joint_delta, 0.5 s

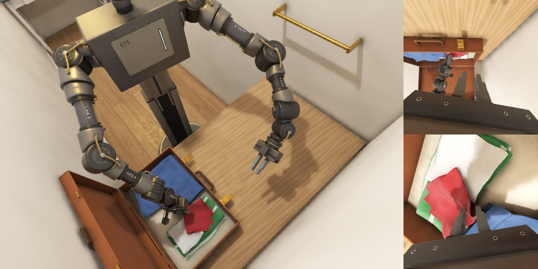R joints 69 17 -124 57 -30 -3 -12, 622 -207 832, 26 13 -96, -48 -84 -25, 22. L joints 63 31 -84 57 -30 30 30, 673 160 1006, 27 -81 -52, 96 17 23, 19. Torso joints 928. Base. Camera 902 -93 1927, -48 14 -87, 49 86 -14

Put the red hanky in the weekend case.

R533524503569479476503500 B500500500
